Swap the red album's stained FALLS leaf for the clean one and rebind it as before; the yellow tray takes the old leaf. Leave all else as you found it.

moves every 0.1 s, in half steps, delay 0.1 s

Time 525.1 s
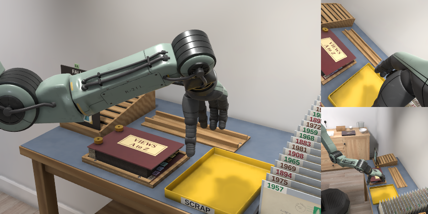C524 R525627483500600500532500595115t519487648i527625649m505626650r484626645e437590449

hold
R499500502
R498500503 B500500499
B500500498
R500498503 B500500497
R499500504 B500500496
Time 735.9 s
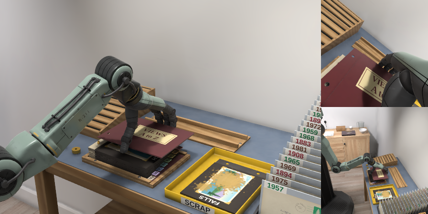C524 R488655534502600501556497583115t519469637i527643637m505643639r483643635e417634454

R476514486
hold
R497504499
hold
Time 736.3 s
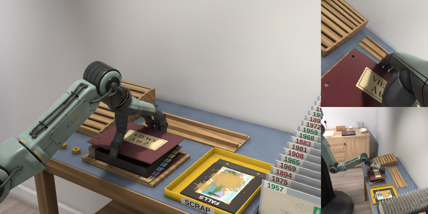C524 R484657531502600501556498583115t519469637i527643637m505643639r483643635e411636450

hold
R500502500
R500506500
R500506500
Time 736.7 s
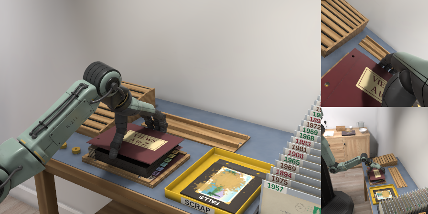C524 R483657531502600501556498583115t519469637i527643637m505643639r483643635e411636450

R498504501
R500502500
R503504497
R502504499
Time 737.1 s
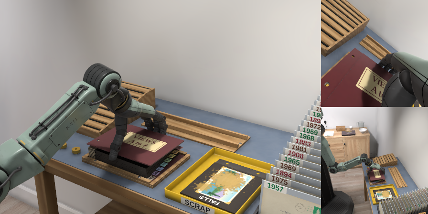C524 R483659531502600501556498583115t519469637i527643637m505643639r483643635e411636450

R498504501
R500504500
R504506498499500498500
R501504502
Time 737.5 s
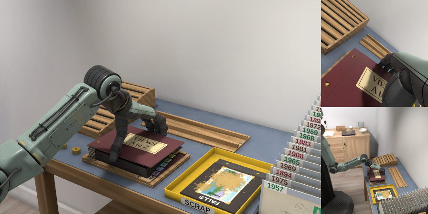C524 R484660531502600501556498583115t519469637i527643637m505643639r483643635e411636449

R495502502497500497500
R497500499
R503500497498500496500
R499500498
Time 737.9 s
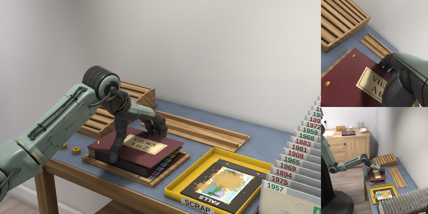C524 R484660531503600499556499583115t519469637i527643637m505643639r483643635e410636449

R495500502
R498502501501500502500
R502504499502500505500
hold
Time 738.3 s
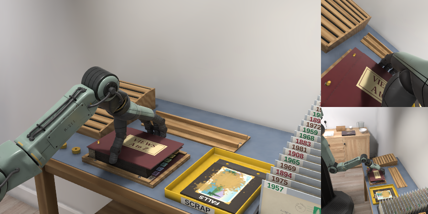C524 R483661531503600499556499583115t519469637i527643637m505643639r483643635e410636449

hold
R502500499t500504502i500498501m500497501
Rt500501500i500499500m500499500r500499500
Rt500499500i500501500m500501500r500501500
Ri500501499m500501499r500501499
Rt499498499m500501499r500501499
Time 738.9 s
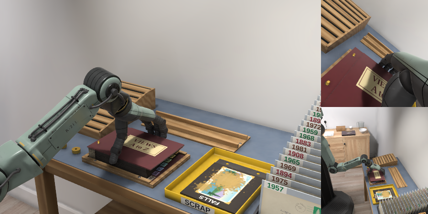C524 R484661530502600500556499583115t520468637i527645637m505644639r483644635e410636449

Rt499498499i500501499m500501499r500501498
Rt499496497i500503497m500503497r500503497
Rt500496494i500506495m500506494r500508493
Rt501497495i500504496r501506494
hold
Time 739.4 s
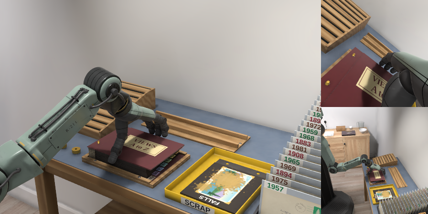C524 R484661530502600500556499583115t519462631i527650632m505650633r483651628e410636449

R500496500t500500499r501500499
R500480500501498502500
R500464500
R501458497501500502500
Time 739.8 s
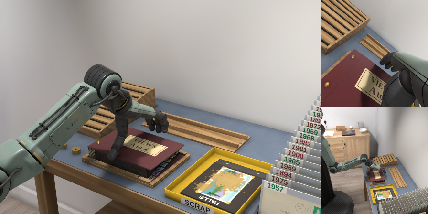C524 R484658531502600500556499583115t519462630i527650631m505651632r484651627e411636450

R499462498500500504500
R500476500
hold
hold
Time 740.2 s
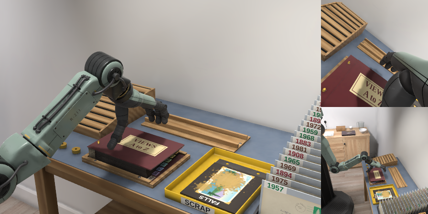C524 R484652530500600500556500583115t519462630i527650631m505651632r484651627e414635452

hold
Rt500502502i500497503m500498501r500498501
Rt501509508i502492509m501493506r499479507
Rt501516514i503482515m502486512r500426500
Rt499519513i503480513m503486512r502409470
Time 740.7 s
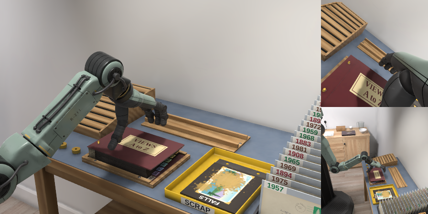C524 R484652530500600500556500583115t520467636i529645637m506646636r483635633e414635452

Rt500516509i502486508m502483511r503430445
Rt500510504i500491504m501487507r503471455
Ri500496502
Rm500497501r501499494
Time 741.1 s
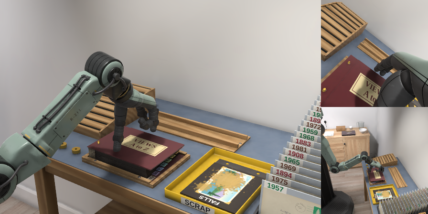C524 R483652530500600500556500583115t520486647i531627649m508627649r486549583e414635452

R498500501t500502501i500495501m500498500
R482498504500496500500t500505501i500493501m500495500r500500499
R464498507500492500500t500508501i500492500m500492500
R440498513500488500500t500510501i500494499m500490500
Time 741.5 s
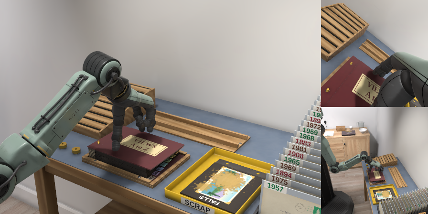C524 R481651531500600500554500584110t520490648i530616652m508622650r487549580e414635452

R423498519500484500500t500510500i500496498m500489500
R415500520500482500500i500495499m500489500
R417502519500482500500t500504498i500493499m500489500
R417510519501484502500t499503499i500491500m500490500
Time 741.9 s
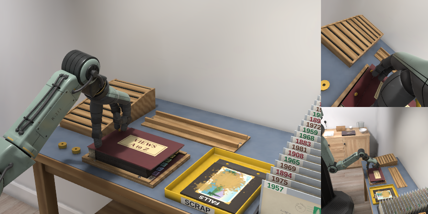C524 R464651535500600500543500590088t520502649i530609650m508608650r486548580e407636449

R419520519501488502500t499506500i500490500m500490500
R426528515501490502500t500509500i500490500m500489500
R436530513501492502500t500511500i500489500m500489500
R448526512501492502500t500510500i500489500m500489500
